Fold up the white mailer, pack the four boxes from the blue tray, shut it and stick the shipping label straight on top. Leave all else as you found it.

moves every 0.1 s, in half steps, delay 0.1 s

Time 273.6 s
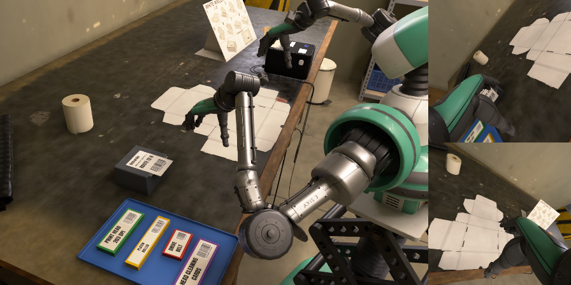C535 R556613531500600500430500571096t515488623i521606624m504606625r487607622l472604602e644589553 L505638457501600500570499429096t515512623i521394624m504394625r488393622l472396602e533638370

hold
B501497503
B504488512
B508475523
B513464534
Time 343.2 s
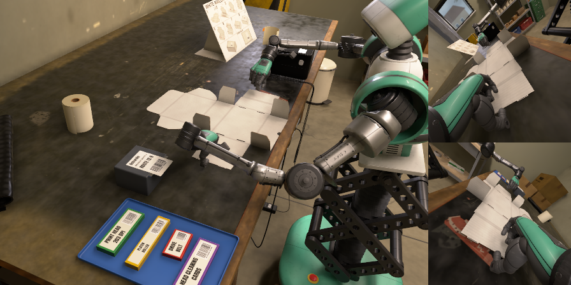C535 R562683608490598482456479413024t516519606i517574607m506544574r490540566l479539559e655635627 L507683487508598519462521410025t517481606i516426607m506456574r490460566l478461560e566653427

hold
hold
R497504492 L503504508
R493504483499500499500t501500501 L507504517t500500501
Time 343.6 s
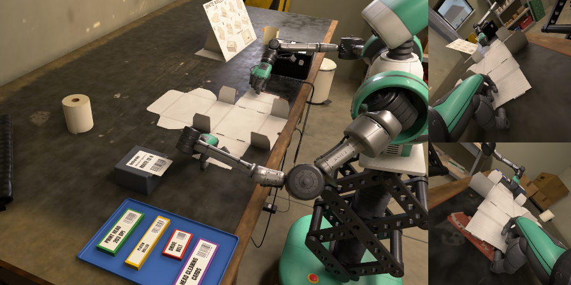C535 R562687607490598482456479413024t516520606i517574607m506544574r490540566l479539559e655636627 L507686487508598519462521410025t516480606i516426607m506456574r490460566l478461560e567654428

R490502478t501500501 L511502521
R490502481 L510502519
R493504483 L506502514
hold
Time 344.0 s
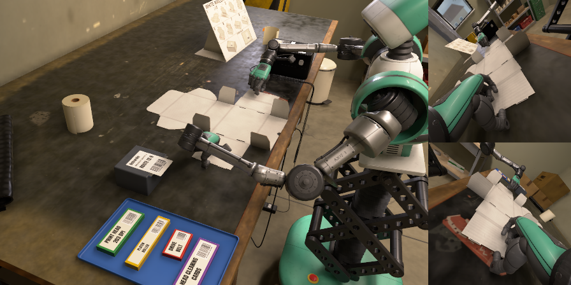C535 R561686605491598482455480413026t516518607i517574607m506544574r490540566l479539559e654636626 L508686490508598518462520410026t516482607i516426607m506456574r490460566l478461560e567654428

Rt501503499 L505506510
Lt501496498
R497504489t501504499
R497500489 L503500508t501495498
R497494489t502505499 L503494508
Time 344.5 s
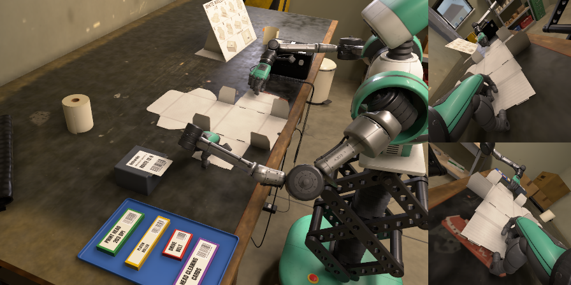C535 R561686605491598482455480413027t516517607i517574607m506544574r490540566l479539559e654636626 L508686490508598518462520410027t516483607i516426607m506456574r490460566l478461560e567654428

R495486488t502506498 L505486510t502494498
R496478486 L508478509t500494497
R495466482t500507497 L509466514t500493497
R493458475t500508497 L511458521
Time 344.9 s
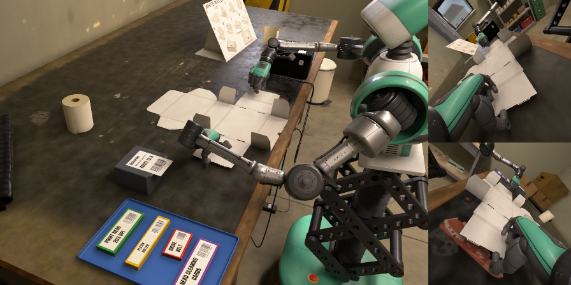C535 R561683604491598482455480413027t518517607i517574607m506544574r490540566l479539559e654635627 L508683490508598518462520410028t518483607i516426607m506456574r490460566l478461560e567654428

R490456469 L514456529t499492496
R487460464t500507498 L516460536
R482466457 L518468543t500493497
R484474461e484492500 L518476540
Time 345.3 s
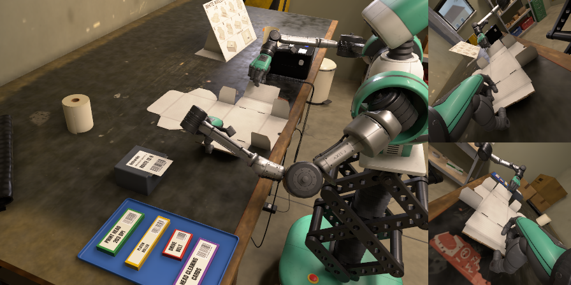C535 R559673600490598482456480413023t517521605i517574607m506544574r490540566l479539559e653633627 L511672494507598519462520410023t517478605i516426607m506456574r490460566l478461560e565652428

R497484492497500500500t501503500 L503488511503500497500
R511496526496500502500 L487498475505500497500t500500501
R524518554493500505500t501500501 L477518448507500498500t499503502
R529540561490500505500t499497501 L475540438508500497500t499505502
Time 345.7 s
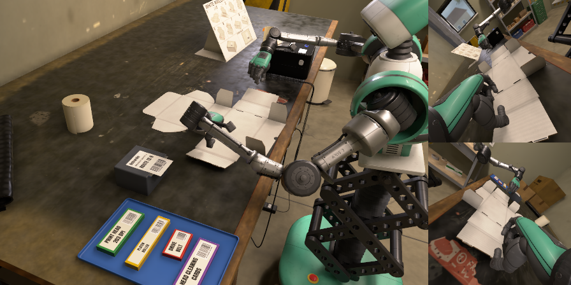C535 R559671601490597480456477413019t518524605i517574607m506544574r490540566l479539559e653632627 L510670494509597521462523410020t517476604i516426607m506456574r490460566l478461560e565652429

R521552543492500503500t499495501 L482552457508500497500t499504502
R507548517492500503500t499496501 L492548482508500497500
R500530503 L497530497
hold
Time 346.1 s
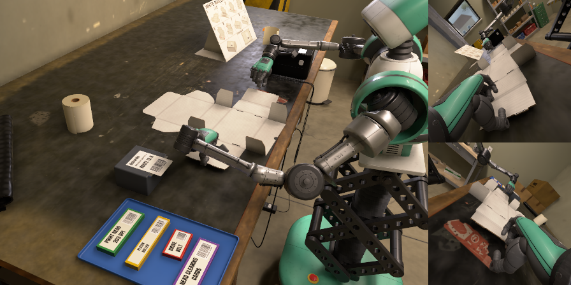C535 R562681608487596473457470415024t517520606i517574607m506544574r490540566l479539559e657635627 L507680486511596527463529412024t516480606i516426607m506456574r490460566l478461560e566653428

R501500501
hold
R498502496 L498502496
R490516469504504498500 L480516477496504502500
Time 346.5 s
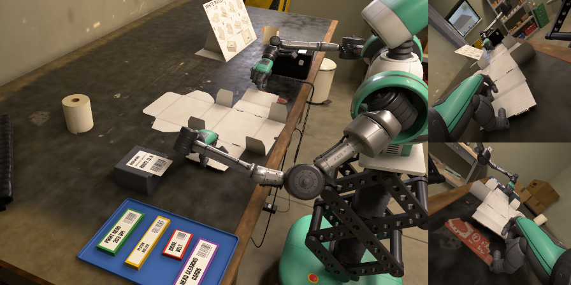C535 R563681608487596474457470415024t517520606i517574607m506544574r490540566l479539559e657635627 L507681487511596527463529412024t516480606i516426607m506456574r490460566l478461560e566653428

R484528446505506497500 L465528461493506502500
R489524455505504497500 L473524470
R495512479e497496500 L491514492
R495502488 L506504511497500503500
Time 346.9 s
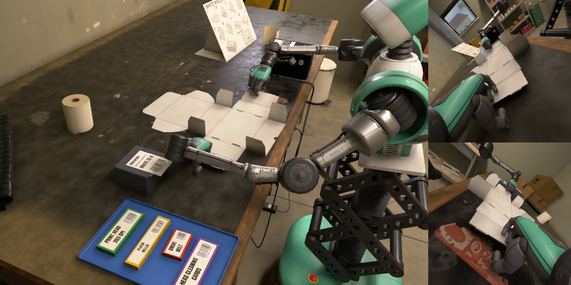C535 R560686600488597478454475415024t517520606i517574607m506544574r490540566l479539559e656637626 L502685481511596524461527412024t516480606i516426607m506456574r490460566l478461560e563650430

R492502482501500499500 L513502522495500503500
R487502472 L514502526
R486500471 L513500528
R492500482 L508500518
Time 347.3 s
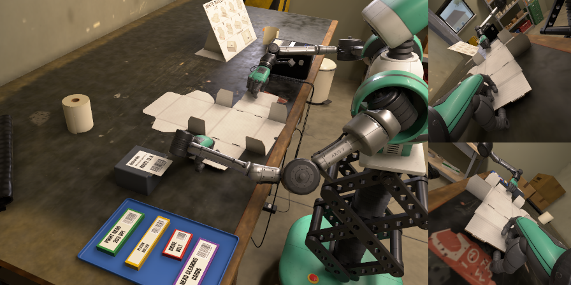C535 R558686596489597478454476415024t517519606i517574607m506544574r490540566l479539559e654637626 L504686485510597521460523411024t516480606i516426607m506456574r490460566l478461560e564652430

R498500493t499500500 Lt500501500
hold
hold
R495498493504500498500 L500498506499500501500
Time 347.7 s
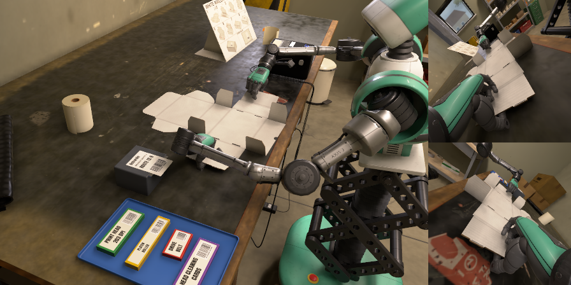C535 R557686594489597478454476415024t516519606i517574607m506544574r490540566l479539559e653637626 L505686487510597521460524411025t516481606i516426607m506456574r490460566l478461560e565652431

R495492488507500498500 L503496511495500503500
R497484489504500498500 L503490508t500499500
R497478495t501500500 L503480505
R497468492 L505468507
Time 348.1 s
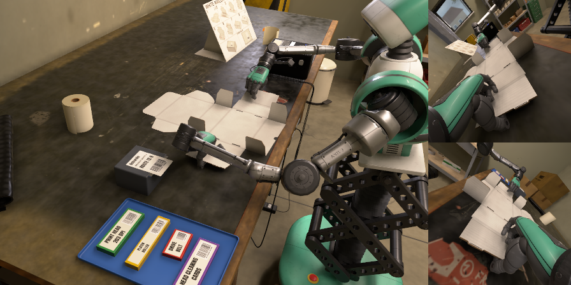C535 R557684592490598482453479414024t516519606i517574607m506544574r490540566l479539559e652637626 L505684488509598519460521411025t516481606i516426607m506456574r490460566l478461560e565652431

R495458488 L506460511
R492454482 L508456518
R490458475 L511456523
R487462470 L514462529
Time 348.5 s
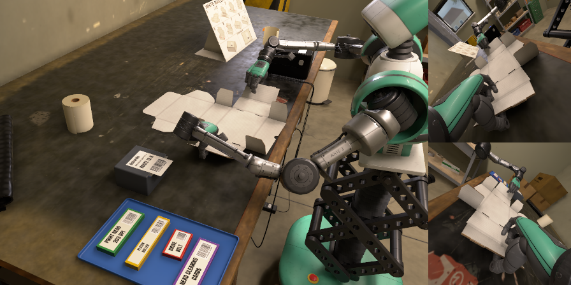C535 R555677590490598482453479414025t517519606i517574607m506544574r490540566l479539559e651635626 L506677491508598519460521411025t516481606i516426607m506456574r490460566l478461560e564651431

R487466472 L514468529e494494500
R500478497499500501500 L503478503501500499500
R514490529496500502500t500501500 L487488470504500498500
R524506545496500502500e527490508 L479504455504500498500
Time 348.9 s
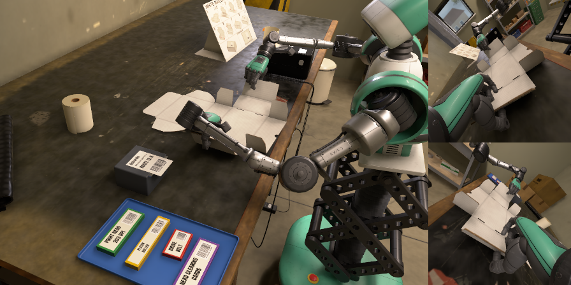C535 R554670587489598481453478414025t517519606i517574607m506544574r490540566l479539559e649634626 L508670494509598519460521411025t516481606i516426607m506456574r490460566l478461560e563650431

R526520549496500502500 L476520452504500498500
R524528551496500502500 L477528450504500498500
R523532547496500502500 L477530453504500498500
R515538532495500503500 L485538468505500497500
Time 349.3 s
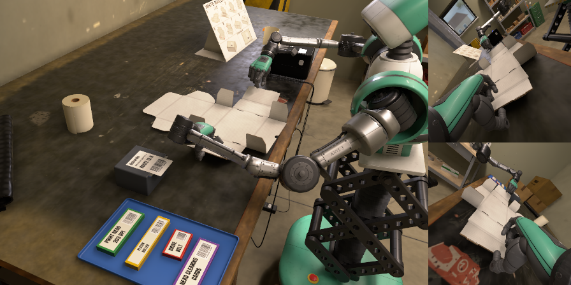C535 R559674597488597478454475415024t517520606i517574607m506544574r490540566l479539559e655633627 L503674483510597523460525412025t516480606i516426607m506456574r490460566l478461560e562648429

R506542514493500505500 L494542486505500497500
R502528504 L498528496504500498500
hold
hold
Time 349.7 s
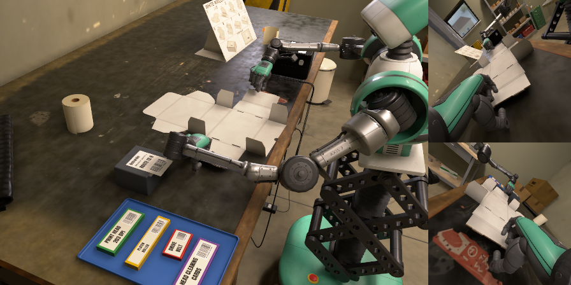C535 R560681600486596474454470416024t517520606i517574607m506544574r490540566l479539559e657635627 L501681481512596527461530413025t516480606i516426607m506456574r490460566l478461560e562649430

hold
hold
R502516491503500497500 L500518497496502502500
R503530484505502497500 L500532494493502502500
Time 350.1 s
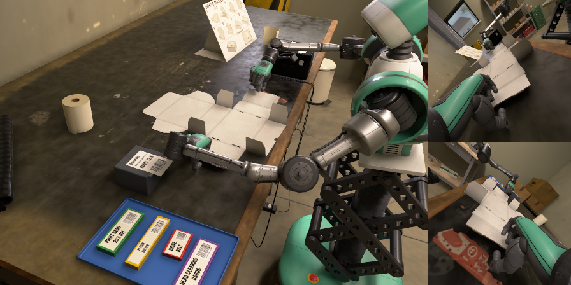C535 R560681600486596475454471416024t517520606i517574607m506544574r490540566l479539559e657635627 L501681480512596526461529413025t516480606i516426607m506456574r490460566l478461560e563649430

R501526487 L498526496
R500512494503500500500 L501510501499500501500
R497504489503500497500 L506504511497500503500
R490502481503500497500 L510504519496500502500
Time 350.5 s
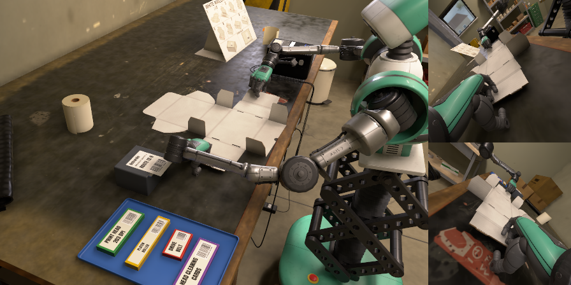C535 R561686598487597477453474415024t517520606i517574607m506544574r490540566l479539559e657636627 L501685480511597523460526412025t516480606i516426607m506456574r490460566l478461560e563650431

R486500474 L513504528
R486500471 L514502529
R490500481t500499500 L511502521
hold
